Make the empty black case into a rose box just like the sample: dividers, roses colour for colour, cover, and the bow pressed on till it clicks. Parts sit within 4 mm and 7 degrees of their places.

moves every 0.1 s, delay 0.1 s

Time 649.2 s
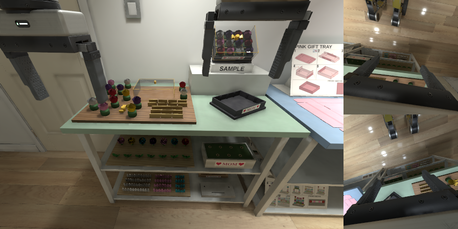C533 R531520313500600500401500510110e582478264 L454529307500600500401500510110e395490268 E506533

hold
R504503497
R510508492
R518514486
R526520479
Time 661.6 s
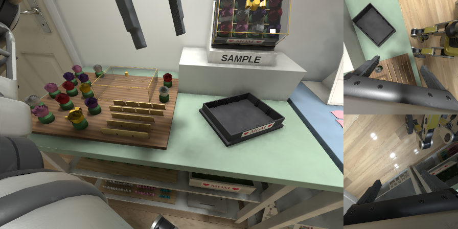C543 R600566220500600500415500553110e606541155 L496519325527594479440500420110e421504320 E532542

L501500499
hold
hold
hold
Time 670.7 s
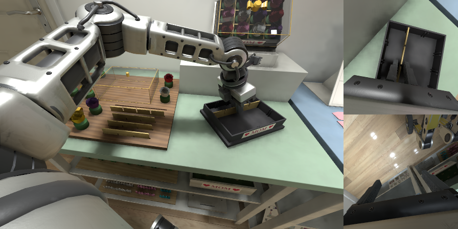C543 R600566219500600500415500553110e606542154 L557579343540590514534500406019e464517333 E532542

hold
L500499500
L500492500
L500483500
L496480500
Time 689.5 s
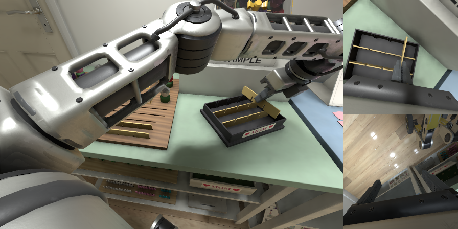C543 R600566219500600500415500553110e606542155 L570567342486591540594500534002e506515311 E532542

hold
hold
L500502500
L500504500
L500506500
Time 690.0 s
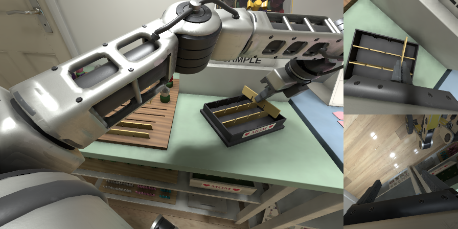C543 R600566219500600500415500553110e606542155 L570567342486591540594500534002e506515311 E532542

L500506500
L500506500
L500505500
L500505500
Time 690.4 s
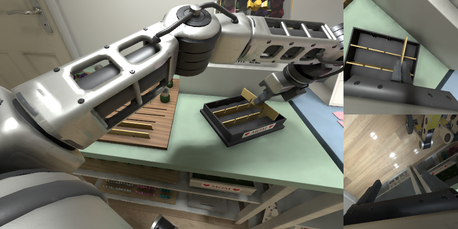C543 R600566219500600500415500553110e606542155 L570570342486591540594500534002e507517311 E532542

L500506500
L500506501
L500505501
L500505500
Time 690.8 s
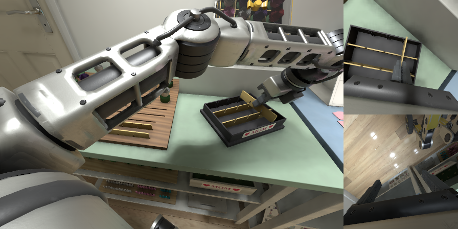C543 R600566219500600500415500553110e606542155 L570572342486591540594500534002e507518312 E532542

L500506499
L500506500
L500506500
L500506500
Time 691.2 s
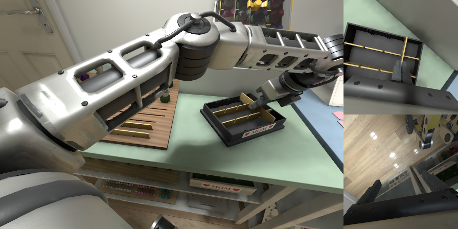C543 R600566219500600500415500553110e606542155 L570575342486591540594500534002e507519312 E532542

L500506500
L500505500
L500505500
L500506500
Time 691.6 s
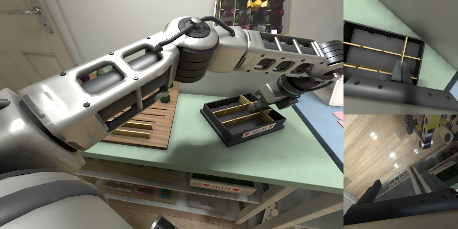C543 R600566219500600500415500553110e606542155 L570577342486591540594500534002e507520312 E532542

L500505500
hold
hold
L500500500
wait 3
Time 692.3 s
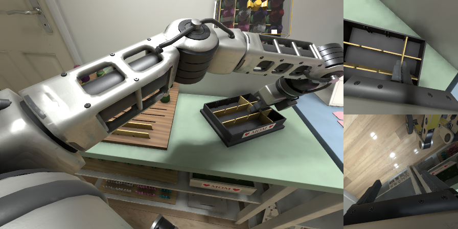C543 R600566219500600500415500553110e606542155 L570578342486591540594500534002e507521312 E532542

L500502500500500500517
L500501500
L500492500
L499482500
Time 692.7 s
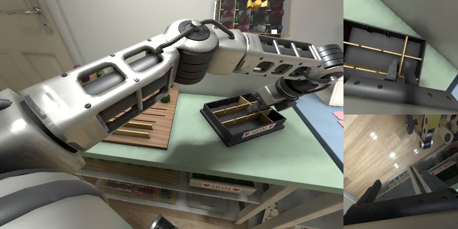C543 R600566219500600500415500553110e606542155 L570579342486591540594500534019e507521312 E532542

L494480499500501500500
L487482498500503501500
L478487497499507501500
L471492496499512500500
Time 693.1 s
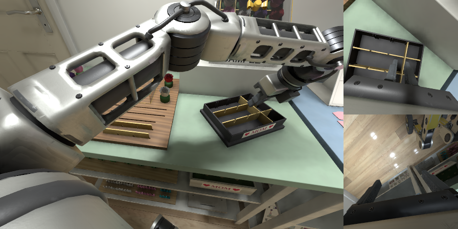C543 R600566219500600500415500553110e606542155 L566570341487590541595500531019e503516314 E532542

L470496496500516500500
L472499495500518500500
L474500496499518500500
L474500496499517500500
